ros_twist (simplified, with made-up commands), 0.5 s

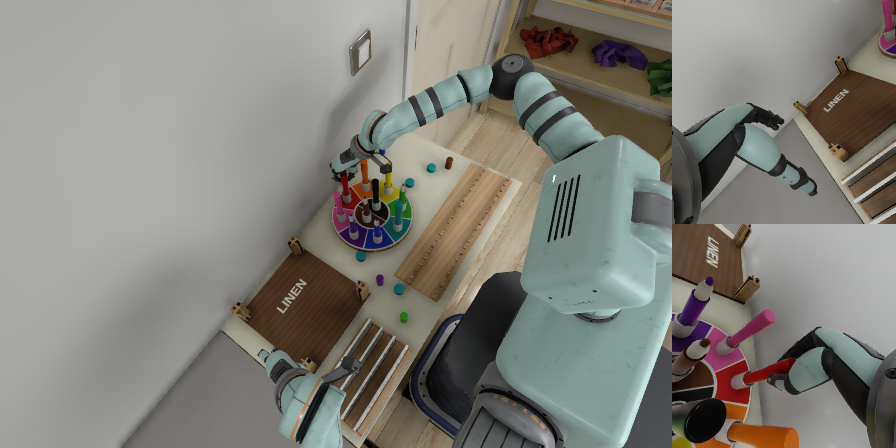R 630 -126 868, 11 -5 -99, 71 70 4, 6, tips 13 27 104, 13 52 104, 5 39 52. L 395 330 1005, 0 0 -100, -100 0 0, 81, tips 13 10 103, 18 -89 104, 3 -90 105. Base. Camera 223 294 1684, 37 -32 -87, -80 -59 -12

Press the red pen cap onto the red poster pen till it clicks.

right_twist: {linear: {x: 0.001, y: -0.001, z: 0.054}, angular: {x: 0.00, y: 0.00, z: 0.00}}
right_gripper: {position: 0.011}
right_thumb: {thumb_x: -0.002, thumb_y: -0.029, thumb_z: 0.007}
right_index: {index_x: -0.002, index_y: 0.026, index_z: 0.006}
right_middle: {middle_x: 0.000, middle_y: 0.000, middle_z: 0.000}
left_twist: {linear: {x: 0.001, y: -0.001, z: 0.000}, angular: {x: 0.00, y: 0.00, z: 0.00}}
left_gripper: {position: 0.081}
left_thumb: {thumb_x: 0.000, thumb_y: 0.000, thumb_z: 0.000}
left_index: {index_x: 0.000, index_y: 0.000, index_z: 0.000}
left_middle: {middle_x: 0.000, middle_y: 0.000, middle_z: 0.000}
cmd_vel: {linear: {x: 0.000, y: 0.000}, angular: {z: 0.000}}
